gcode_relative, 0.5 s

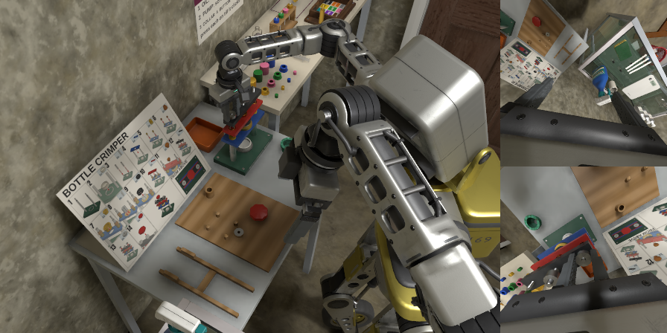R 418 -435 1003, 0 0 -100, 76 65 0, 26. L 316 119 1349, 29 0 -96, 0 100 -1, 110. Base. Camera 386 533 1953, -1 -63 -78, -100 3 0

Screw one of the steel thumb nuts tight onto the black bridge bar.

T1 G91 G1 X0.0 Y0.0 Z0.0 A0.0 B0.0 C-11.0 S11.6
